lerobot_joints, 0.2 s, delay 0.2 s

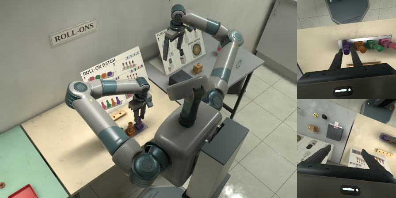R joints 133 75 -106 110 -71 110 -143, 454 -484 1117, 0 -1 -100, 0 100 -1, 128. L joints 102 -3 -103 113 -85 73 -73, 392 -128 884, 0 0 -100, 13 99 0, 33. Torso joints 645. Base. Camera -239 694 2137, 40 -56 -72, -78 -63 6
{"right_j1.pos": 132.9, "right_j2.pos": 74.6, "right_j3.pos": -105.8, "right_j4.pos": 109.9, "right_j5.pos": -70.9, "right_j6.pos": 110.2, "right_j7.pos": -143.0, "right_grip.pos": 100, "left_j1.pos": 101.5, "left_j2.pos": -3.2, "left_j3.pos": -102.9, "left_j4.pos": 112.9, "left_j5.pos": -84.7, "left_j6.pos": 73.2, "left_j7.pos": -73.3, "left_grip.pos": 25, "t1.pos": 645.3, "forward.pos": 0.0, "left.pos": 0.0, "turn_left.pos": 0.0}

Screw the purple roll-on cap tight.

{"right_j1.pos": 132.9, "right_j2.pos": 74.6, "right_j3.pos": -105.9, "right_j4.pos": 110.0, "right_j5.pos": -70.9, "right_j6.pos": 110.1, "right_j7.pos": -143.0, "right_grip.pos": 100, "left_j1.pos": 103.7, "left_j2.pos": -3.5, "left_j3.pos": -105.0, "left_j4.pos": 113.1, "left_j5.pos": -83.3, "left_j6.pos": 70.0, "left_j7.pos": -12.2, "left_grip.pos": 25, "t1.pos": 645.9, "forward.pos": 0.0, "left.pos": 0.0, "turn_left.pos": 0.0}
